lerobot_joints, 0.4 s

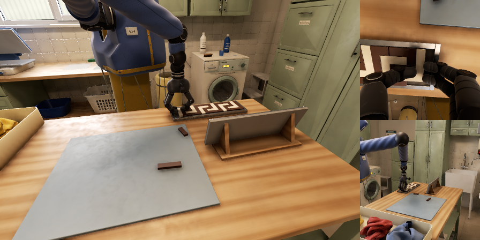R joints 106 22 -121 123 -61 0 -59, 586 -35 28, 0 1 -100, -42 -91 -1, 12, tips 0 -18 159, 15 16 160, -15 16 160. Torso joints 676. Camera 1202 -486 430, -69 51 -52, 60 80 -1
{"j1.pos": 106.5, "j2.pos": 21.7, "j3.pos": -121.0, "j4.pos": 122.7, "j5.pos": -60.5, "j6.pos": 0.0, "j7.pos": -58.6, "grip.pos": 8, "thumb_x.pos": 0.0, "thumb_y.pos": -18.4, "thumb_z.pos": 158.9, "index_x.pos": 15.2, "index_y.pos": 16.1, "index_z.pos": 160.2, "middle_x.pos": -15.2, "middle_y.pos": 16.0, "middle_z.pos": 160.5, "t1.pos": 675.8}

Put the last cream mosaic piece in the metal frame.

{"j1.pos": 106.4, "j2.pos": 21.7, "j3.pos": -121.1, "j4.pos": 122.7, "j5.pos": -60.5, "j6.pos": -0.1, "j7.pos": -58.6, "grip.pos": 8, "thumb_x.pos": 0.0, "thumb_y.pos": -19.9, "thumb_z.pos": 158.9, "index_x.pos": 15.2, "index_y.pos": 16.6, "index_z.pos": 160.2, "middle_x.pos": -15.2, "middle_y.pos": 16.5, "middle_z.pos": 160.5, "t1.pos": 675.8}
